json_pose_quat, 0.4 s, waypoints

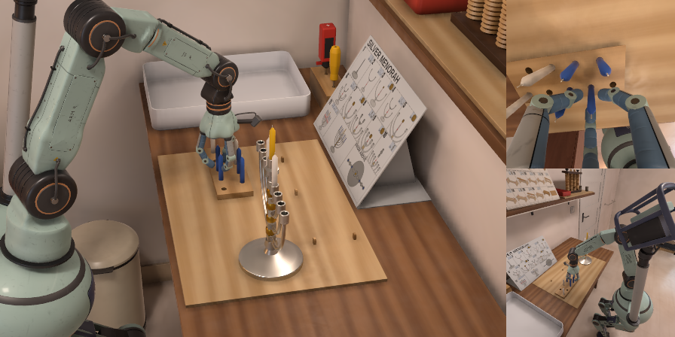R 389 133 76, 0 0 -100, -66 -75 0, 26, tips 0 -22 146, 18 11 146, -18 10 147. Base. Camera 27 -1601 1201, 21 81 -54, 97 -25 0
{"arm": {"position": [0.389, 0.133, 0.076], "rotation": [0.001, -0.936, 0.353, 0.000], "gripper": 0.026, "thumb": [0.000, -0.022, 0.146], "index": [0.018, 0.011, 0.146], "middle": [-0.018, 0.010, 0.147]}, "base": [0.000, 0.000, 0.000]}

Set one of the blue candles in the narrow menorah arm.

{"arm": {"position": [0.389, 0.132, 0.075], "gripper": 0.015, "thumb": [0.000, -0.016, 0.147], "index": [0.013, 0.008, 0.146], "middle": [-0.013, 0.007, 0.147]}}
